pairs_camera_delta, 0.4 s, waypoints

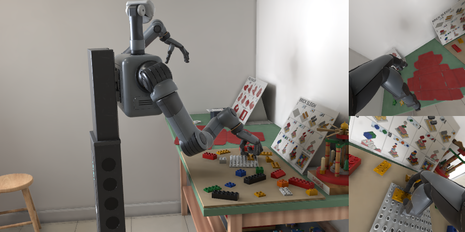R 359 189 1944, 4 97 24, 95 3 -31, 10, tips 17 27 108, 25 63 109, 6 44 75, -13 40 66. L 15 -309 2333, 3 98 21, -96 9 -26, 96, tips 17 13 122, 29 -106 123, 6 -107 125, -18 -107 121. Base. Camera 629, -3 -98 -21

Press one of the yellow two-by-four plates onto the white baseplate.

R: position x=-1 y=-5 z=+1 rotation rx=-1.6 ry=+0.0 rz=+0.4 grip=-4 thumb thumb_x=+0 thumb_y=+2 thumb_z=+0 index index_x=+0 index_y=-4 index_z=+0 middle middle_x=+0 middle_y=+0 middle_z=+1 ring ring_x=+0 ring_y=+0 ring_z=+1 | L: position x=+0 y=+0 z=+0 | base forward=+0 left=+0 turn_left=+0.0
